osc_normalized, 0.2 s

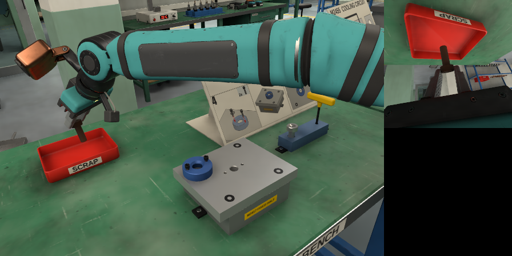R 1080 169 121, 66 11 -74, -16 99 0, 27. Camera 457 479 422, 56 -68 -48, -79 -60 -7

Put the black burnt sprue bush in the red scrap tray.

[0.002, 0.003, -0.077, 0.000, 0.000, 0.000, 0.54]
